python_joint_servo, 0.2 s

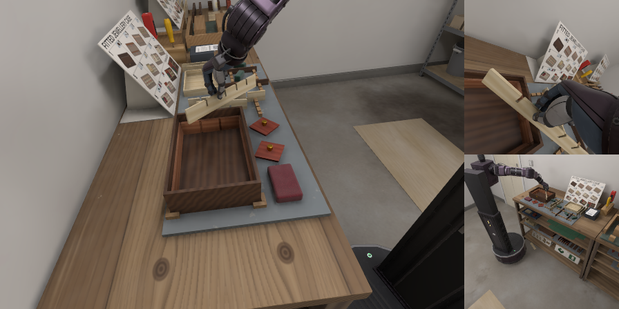R joints 75 79 -103 99 41 -68 103, 432 -486 1017, -1 -3 -100, 45 -89 2, 1, tips 12 33 105, 20 46 105, 5 47 105, -8 35 49, -18 34 45. Torso joints 831. Base. Camera 576 60 1319, -22 -70 -68, -93 36 -7
arm.servo_j([1.315, 1.373, -1.793, 1.724, 0.707, -1.190, 1.797])
arm.gripper.move(0.001)
arm.move_thumb(0.012, 0.033, 0.105)
arm.move_index(0.020, 0.046, 0.105)
arm.move_middle(0.005, 0.047, 0.105)
arm.move_ring(-0.008, 0.035, 0.049)
arm.move_little(-0.018, 0.034, 0.045)
torso.move(0.831)
base.move(0.000, 0.000, 0.000)

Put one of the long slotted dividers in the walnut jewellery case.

arm.servo_j([1.307, 1.368, -1.789, 1.822, 0.650, -1.104, 1.656])
arm.gripper.move(0.000)
arm.move_thumb(0.013, 0.040, 0.103)
arm.move_index(0.020, 0.044, 0.105)
arm.move_middle(0.005, 0.044, 0.104)
